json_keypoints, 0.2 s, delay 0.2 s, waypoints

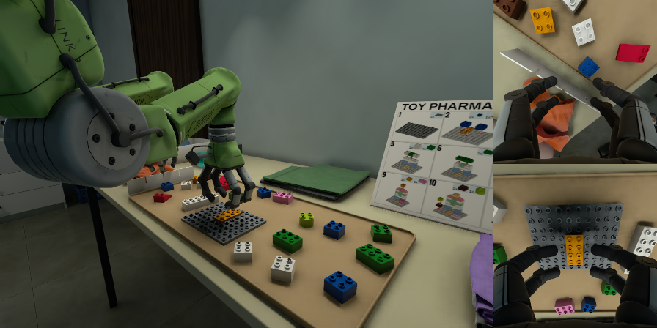R 423 -23 808, 0 0 -100, -6 100 0, 44, tips 19 -30 131, 18 30 131, -18 30 130, -18 -30 130. L 420 325 841, -5 6 -100, -79 -62 0, 53, tips 18 35 147, 18 -35 147, -18 -35 147, -18 34 147. Base. Camera 118 -455 1031, 63 74 -24, 75 -66 -3
{"right": {"points": [423.6, -22.9, 927.6, 425.4, -55.2, 807.7, 421.5, 8.5, 807.4], "thumb": [18.6, -30.2, 131.0], "index": [18.4, 29.6, 130.8], "middle": [-18.4, 29.6, 130.1], "ring": [-18.4, -30.3, 130.5]}, "left": {"points": [426.1, 317.6, 960.1, 391.0, 302.5, 840.6, 448.6, 347.9, 840.5], "thumb": [18.2, 34.5, 146.7], "index": [18.4, -34.8, 146.6], "middle": [-18.4, -34.6, 146.6], "ring": [-18.4, 34.5, 146.7]}, "base": [0.0, 0.0, 0.000]}

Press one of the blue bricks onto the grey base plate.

{"right": {"points": [423.1, -23.1, 926.7, 425.3, -55.6, 806.8, 421.6, 8.8, 806.6], "thumb": [18.6, -30.7, 131.0], "index": [18.4, 29.5, 130.9], "middle": [-18.4, 29.7, 130.0], "ring": [-18.4, -30.4, 130.4]}, "left": {"points": [421.8, 304.8, 954.0, 382.8, 304.0, 834.7, 451.7, 329.7, 834.7], "thumb": [18.2, 34.8, 146.8], "index": [18.4, -35.2, 146.7], "middle": [-18.4, -34.9, 146.7], "ring": [-18.4, 34.7, 146.7]}, "base": [0.2, -0.3, 0.000]}
